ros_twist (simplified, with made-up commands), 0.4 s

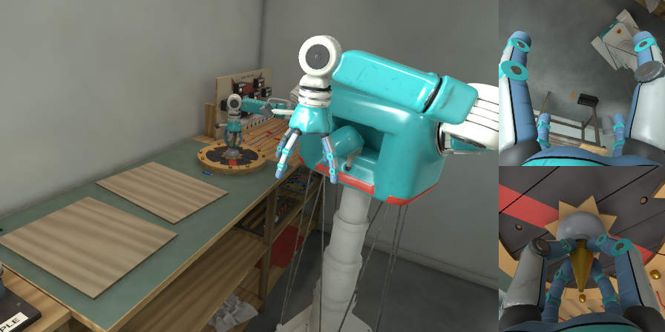R 18 -688 937, 1 1 -100, -83 -55 -1, 21, tips 0 -17 123, 17 0 123, 0 18 123, -18 0 122. L 484 124 1242, 0 0 -100, 0 -100 0, 126, tips 0 73 123, 73 0 123, 0 -73 123, -73 0 123. Base. Camera 986 507 1504, -62 -68 -40, -76 65 7

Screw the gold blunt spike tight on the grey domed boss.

right_twist: {linear: {x: 0.000, y: -0.001, z: -0.001}, angular: {x: 0.00, y: 0.02, z: -1.94}}
right_gripper: {position: 0.006}
right_thumb: {thumb_x: 0.000, thumb_y: 0.003, thumb_z: -0.002}
right_index: {index_x: -0.003, index_y: 0.000, index_z: -0.002}
right_middle: {middle_x: 0.000, middle_y: -0.004, middle_z: -0.001}
right_ring: {ring_x: 0.005, ring_y: 0.000, ring_z: -0.003}
left_twist: {linear: {x: 0.000, y: 0.000, z: 0.000}, angular: {x: 0.00, y: 0.00, z: 0.00}}
left_gripper: {position: 0.126}
left_thumb: {thumb_x: 0.000, thumb_y: 0.000, thumb_z: 0.000}
left_index: {index_x: 0.000, index_y: 0.000, index_z: 0.000}
left_middle: {middle_x: 0.000, middle_y: 0.000, middle_z: 0.000}
left_ring: {ring_x: 0.000, ring_y: 0.000, ring_z: 0.000}
cmd_vel: {linear: {x: 0.000, y: 0.000}, angular: {z: 0.000}}
